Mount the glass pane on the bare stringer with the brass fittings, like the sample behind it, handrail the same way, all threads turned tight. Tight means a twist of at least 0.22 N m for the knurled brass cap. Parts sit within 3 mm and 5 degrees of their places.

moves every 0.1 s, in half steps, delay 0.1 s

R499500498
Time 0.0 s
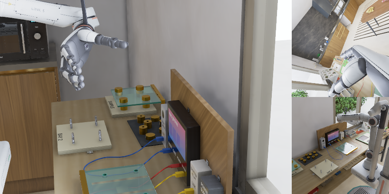C519 R469576563569514429429531437136t521485675i530648677m506649678r482650673l460647646e352544603

B500505500
B500517500
R498498504 B500529500
B500532500
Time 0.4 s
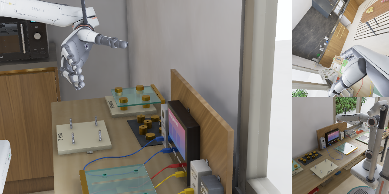C519 R469576569569514429429531437136t521485675i530648677m506649678r482650673l460647646e351544609

B500522500
hold
hold
hold
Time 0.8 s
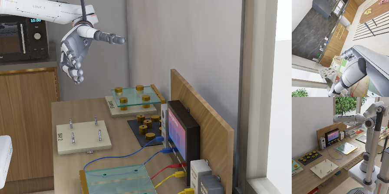C519 R467576575569514428429531437136t521484675i530648677m506649678r482650673l460647646e350544615

hold
hold
hold
hold
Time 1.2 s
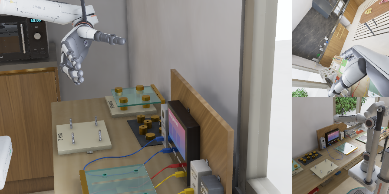C519 R467576575569514429429531437136t521484675i530648677m506649678r482650673l460647646e350544614

hold
Rr500499500
Ri502500500m501500500r500474501l501492504
Ri503500500m502500500r501432485l504456508
Ri503500500m503500500r503413443l509416484
Rr503440428l509420443
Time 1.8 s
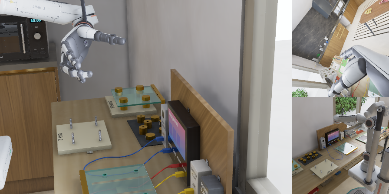C519 R467576575569513429429531437136t521484675i533648677m508649678r483579654l463597653e350544614

Rr502478441l506459436
Rl501494461
Rr501500492l500502485
Rt500502501i500495501m500498500r501500497l501500493
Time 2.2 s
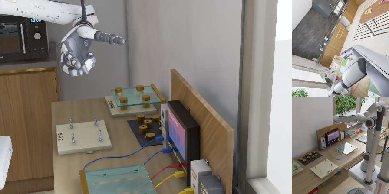C519 R467576575569514429429531437136t521484675i533648677m509649678r486557595l469556589e350544614

R499500503499496503500t500507501i500489501m500492500
R501504506497492507500t500513502i500486501m500488500r500500499
R504508514493484511500t500514501i501489500m500488500
R508512521492478517500i501489500m500488500
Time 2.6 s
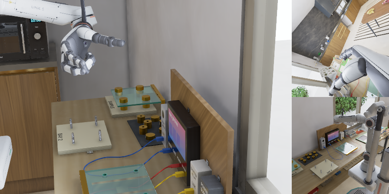C519 R468577577573515433432526432118t521496678i533633678m509638678r486557594l470555584e348544614

R509518530487470525500i500489500m500488500
R513524536483462529500t500503498i500489500m500488500
R516528542482458532500t500508500i500489500m500488500
R520530544481456533500t500511500i500489500m500488500
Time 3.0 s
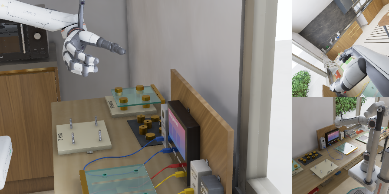C519 R472583586584524451449504414096t522504677i534619678m509622678r486557594l470555584e341544612

R522534547478456533500t500512500i500489500m500488500
R522536550478458533500t500510500i500488500m500488500
R523536552478458533500t500510500i500495500m500489500
R526536552477458531500t500510500i500494500m500495500
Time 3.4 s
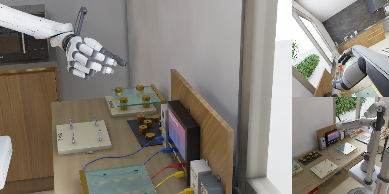C519 R478591598588539473480479404068t522517677i534606678m509607678r486557594l470555584e336544609

R526538557476458529500t500510500m500496500
R527540559474456530500t500501500
R527540563474456530500t500509499i499494499m500493499r500500498l500500498
R527538563475458528500t500503500i500500499m500499500r499500500l501500500
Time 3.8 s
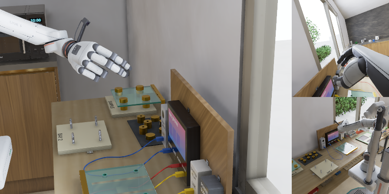C519 R484601612583555491517460410056t522525677i534602678m509602678r486557593l470555584e334544609

R527538566474456526500t500501500i500501500r500500501l500500501
R528538567472456527500t500501500
R529536569473456524500
R528538572472456522500t500502500
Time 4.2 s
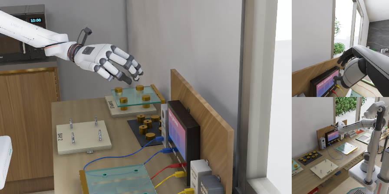C519 R489611628571570502552449431052t522529676i534603678m509602678r486557594l469555585e336544610

R527538573470454521500
R527538577472452520500
R527536577474454519500
R525538578473454517500
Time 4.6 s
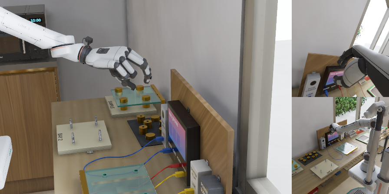C519 R494620645558581507578447465052t522530677i534603678m509602678r486557594l469555585e343544612

R525538581472452515500
R523538582472450512500
R521538583474450511500
R517538584476450510500
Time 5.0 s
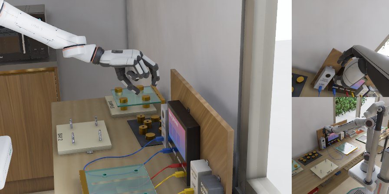C519 R498630663546589506588454508052t522530677i534603678m509603678r486557594l469555585e353544616

R515536585476450508500
R513536586476448508500
R510536588477448505500
R508534589479448504500
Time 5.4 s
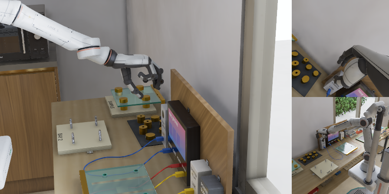C519 R501641681538592504580465548052t522530677i534603678m509603678r486557594l469555585e366547622

R506532593480446503500
R504534589481446500500
R501536589483446499500
R498540588483446499500
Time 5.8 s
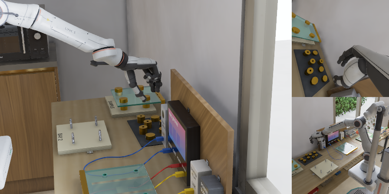C519 R501650701536593503554477581052t522530677i534603678m509603678r486557594l469555585e379553629

R496542588485446498500
R492542585485446495500
R487542586487444494500
R487542581489446493500
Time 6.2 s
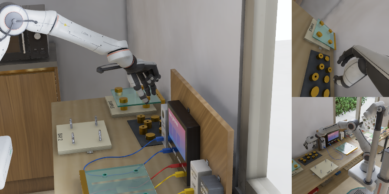C519 R499660720536593505516489598052t522530677i534603678m509603678r486557594l469555585e391562638

R484544581490444492500
R483544574492446491500
R483548567492452491500
R484552554495460492500
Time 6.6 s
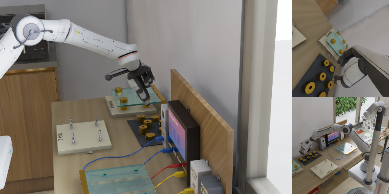C519 R495671736539591511476499597052t522530677i534603678m509603678r486557594l469555585e400574647

R490558532498474497500
R497558511
R502538499
hold
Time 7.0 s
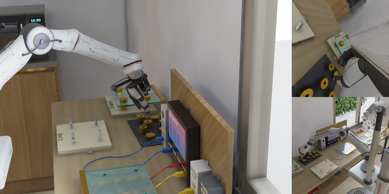C519 R494683741539591514465501594052t522530677i534603678m509603678r486557594l469555585e404581651

hold
hold
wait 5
R498494497
R497494495
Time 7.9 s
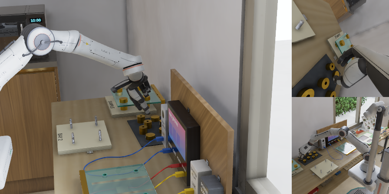C519 R494682741539591514465500594052t522530677i534603678m509603678r486557594l469555585e404581651

hold
hold
hold
R481518500501500497500t500505500i500495500m500495500
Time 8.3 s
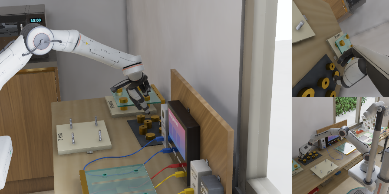C519 R494682741539591514465500594052t522530677i534603678m509603678r486557594l469555585e404581650

R464538503
R469550503t500505500i500494500m500495500
R486546500t500504500i500494500m500495500
R493530497t500504500i500494500m500495500
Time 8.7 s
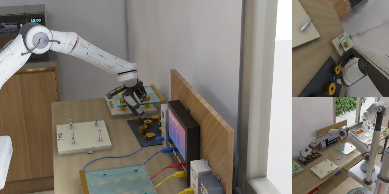C519 R489692741540590514465500594039t522535677i534596678m509596678r486557594l469555585e403581652

Rt500504500i500494500m500495500
R499494498t499504500i500494500m500495500
Rt499504500i500494500m501500500
Rt500505500i500494500
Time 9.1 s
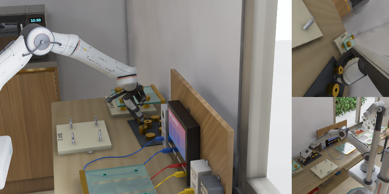C519 R488693742540590515465500594030t521539677i534589678m509592679r486557594l469555585e404582652

Rt500506499i500497499m500496499r500500499l501500499
Rt501517495i498492497m499489497r500500496l501501497
Rt502519494i498490496m499489496l501501496
Rt502521493i498489496m499489495r500500496l501501496
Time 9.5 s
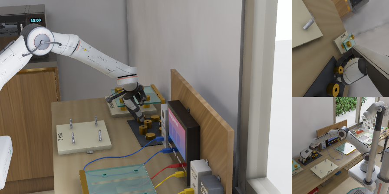C519 R489693741540590515465500594027t522541676i533588678m509591678r486557591l470556582e404582652

Rt502522493i498489496r500500496l501501496
Rm500489496r500500496
Rt502523493r500500496l500501497
Ri498488496r499501496l500500497
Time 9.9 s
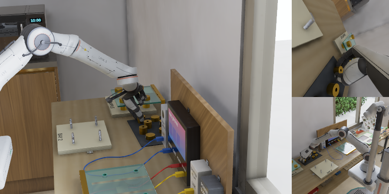C519 R489693741540590515465500594026t522542676i533588678m509591678r486557586l470557578e404582652

hold
R499492498r500501496l500501497
R499470498
R496444498t501523493r500501497l500501497
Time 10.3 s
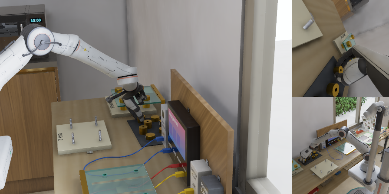C519 R489691741540590515465500594026t522542676i533588678m509591678r486558582l469558574e403581652

R493416497t501525492m499488495r499502498l500501498
R486408492500496500500t502528491i498486495m499486494
R457418484498488501500t502531490i498484495m499485494r499502499
R424442472499478503500m500484494r500502499
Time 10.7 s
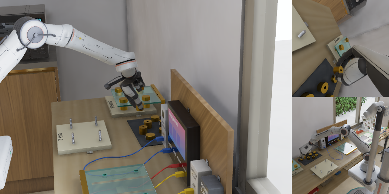C519 R484674740540590516462500592026t521542676i534587678m508591678r486560580l469559572e397572648

R401472465499470503500t503531489
R393490461498468504500
R390500460498468504500
R390500460498466504500
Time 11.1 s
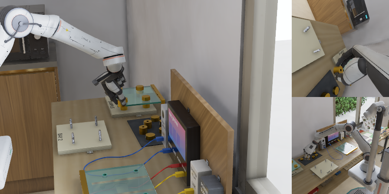C519 R462670733535591524442501581026t522542676i534587678m509591678r486561579l469559572e387561642

R390500460498466504500
R397504463498470504500
R429514473498478504500
R460524485498488504500
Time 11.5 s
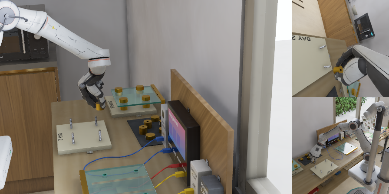C519 R442671726529591530426501567026t522542676i534587678m509591678r486561579l469559572e379556637

R481520493498494504500
hold
hold
hold
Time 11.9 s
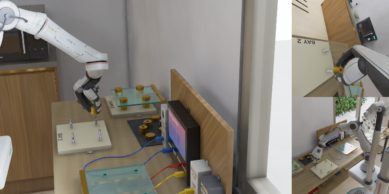C519 R439674725526592530424501565026t522542676i534587678m509591678r486561579l469559572e380556638

hold
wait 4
R501506497506500501500
R502518499507500500500
R501522497
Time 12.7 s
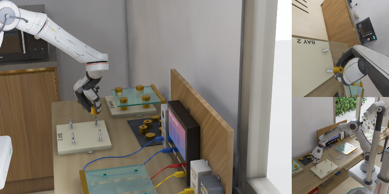C519 R440676725526591532424499565026t522542676i534587678m509591678r486561579l469559572e382557639

R499516498503500501500
R498508497
hold
hold
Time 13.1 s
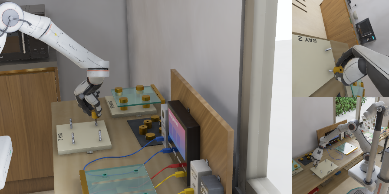C519 R440680725525591533424498565026t522542676i534587678m509591678r486561579l469559572e383558639

hold
R499522498
R499546498
R497548499
R499532498
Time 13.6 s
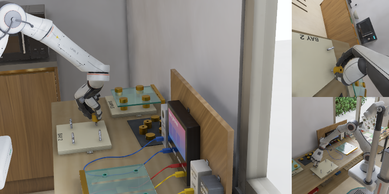C519 R440686726525591533424497565026t522542676i534587678m509591678r486561579l469559572e387561642

R498514497
R498502497
hold
hold
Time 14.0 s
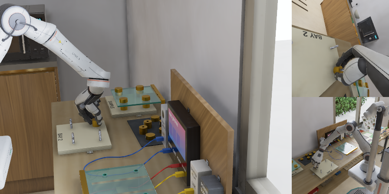C519 R440690725525591533424498565026t522542676i534587678m509591678r486561579l469559572e387562642

R499498498t502523493i498488496m499487495
Rt500508498i499496499m500496498
Rt500499500i500501500m500501500
Rt500499500m500501500
Rt500499500i500502500m500502500
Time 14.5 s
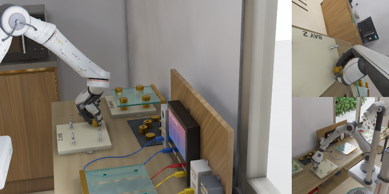C519 R440690725525591533424498565030t521540676i534589678m509593678r486561579l469559572e387562642

Rt500498500i500502500m500502500
Rt500495500i500507500m500505500r500499502l500499502
Rt500488500i500513500m500510500
Rt500491501m500508500r500497508l501497507
Rr500498506l501499504
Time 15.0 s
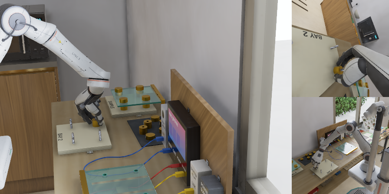C519 R440690725525591533424498565047t521532676i534599678m509601678r486560581l468558574e388562642

Rr500496506l501498507
Rt500501500i499500500r500498505l501499506
hold
R499496498r500500503
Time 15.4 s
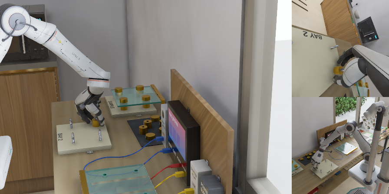C519 R440690725525591533424498565052t521529677i534603678m509604678r486556590l470556583e388562642

R499490498r500501502l500500501
R499464498r500501502
R503438498
R532426499499506498500
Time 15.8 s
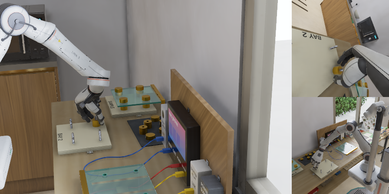C519 R440685726526591533424497565052t521530677i533603678m509604678r486557593l469556584e385559640

R569434497499512498500
R603460499500516500500
R623486501500518500500
R632502500499520498500
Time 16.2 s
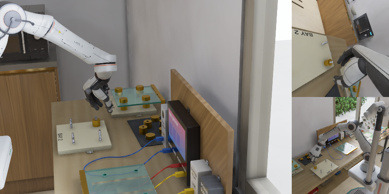C519 R457673726529591530431498572052t521530677i533603678m509604678r486557593l469556584e391563640

R630504497498520497500
R623514497500516496500
R610526500502510496500
R589532499
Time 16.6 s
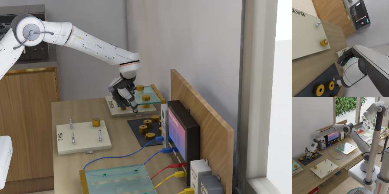C519 R485676726532591525440499580052t521530677i533603678m509604678r486557593l469556584e405577643

R564528498
R532514499
hold
hold
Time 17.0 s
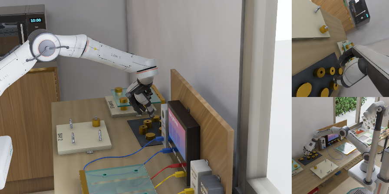C519 R497681726533591525441499580052t521530677i533603678m509604678r486557593l469556584e411585644

hold
hold
hold
hold
R498524497t500506500i500494500m500494500
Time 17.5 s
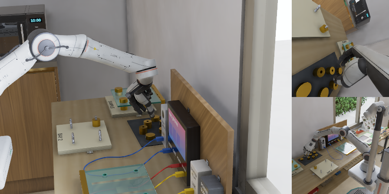C519 R497681726534591525441499581052t521530677i533603678m509604678r486557593l469556584e411585644

R500550496499502498500
R498562497t500506500i500494500m500494500
R498548497t500505500i500494500m500494500
R498528497t500505500i500494500m500494500
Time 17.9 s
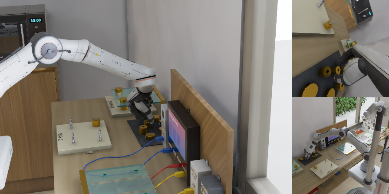C519 R497693725534591525441500581038t521537677i533595678m509596678r486557593l469556584e413589645

Rt500505500i500494500m500494500
Rt500501500i500494500m500494500
Ri500493499m500497499
Rt500503499i500498499
Rt501516496i499494498m499493497r500500498l501500499
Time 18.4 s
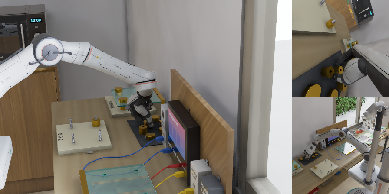C519 R497693726534591525441500581031t521538677i534589679m509590679r486557593l469556584e413589645

Rt502529491i498489496m499488495r500500496l501501496
Ri498487496m499487495r500500496
Rt502524493i499488496m500488495r500500496l501501496
Rr500500496l501501497
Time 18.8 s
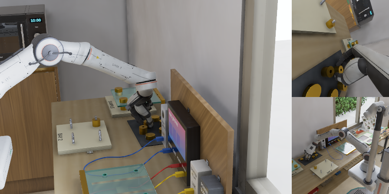C519 R497694725534591525441500581027t522542676i533589678m508590678r486557589l470557581e413589645

Rr500501496l501501497
Rt501525493m499487495r500501496l500501497
Rt502529491i497487496m499485494r499501496l500500497
Rt502527491i497488496m499486494r499501496l500501497
